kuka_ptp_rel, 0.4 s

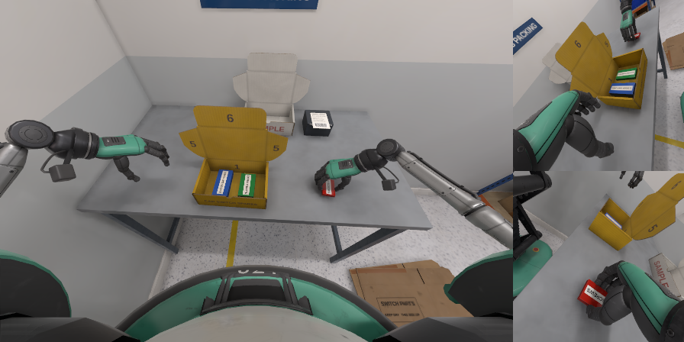R joints 20 55 -31 91 92 -68 -71, 416 -264 882, 0 1 -100, 16 99 1, 40, tips 16 18 124, 21 73 125, 4 73 125, -12 72 122, -28 91 109. L joints -11 55 17 119 84 -72 -37, 389 306 1025, 7 -5 -100, -62 78 -8, 73, tips 15 -3 124, 21 -90 125, 4 -91 125, -13 -91 122, -27 -89 109. Torso joints 368. Base. Head 0 52. Camera 86 0 1418, 60 0 -80, 0 -100 0

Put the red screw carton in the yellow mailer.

R: PTP_REL {A1 1.19, A2 2.64, A3 1.98, A4 4.15, A5 1.57, A6 -2.60, A7 3.76}
R: GRIP(25.4)
R: SET_ring({ring_x -0.3, ring_y 1.3, ring_z -0.4})
L: PTP_REL {A1 0.17, A2 0.06, A3 -0.19, A4 -0.08, A5 -0.02, A6 0.03, A7 0.06}
